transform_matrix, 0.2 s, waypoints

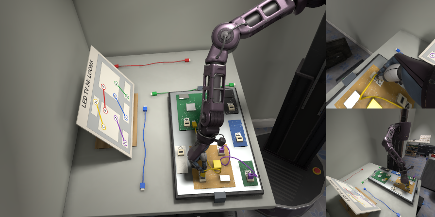R 580 -256 104, 9 47 -88, 74 -62 -25, 0, tips 13 35 106, 14 45 106, 1 43 106, -9 36 47, -18 35 43. Base. Camera 1019 -71 1040, -50 -38 -78, -55 83 -6
matrix: 0.662 0.744 0.092 0.580 0.632 -0.620 0.465 -0.256 0.403 -0.250 -0.880 0.104; gripper: 0.000; thumb: 0.013 0.035 0.106; index: 0.014 0.045 0.106; middle: 0.001 0.043 0.106; ring: -0.009 0.036 0.047; little: -0.018 0.035 0.043
base: 0.000 0.000 0.000

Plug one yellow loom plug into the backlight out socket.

matrix: 0.654 0.756 -0.036 0.588 0.694 -0.580 0.426 -0.254 0.301 -0.303 -0.904 0.106; thumb: 0.015 0.058 0.097; index: 0.018 0.023 0.096; middle: 0.001 0.047 0.106; ring: -0.008 0.036 0.047
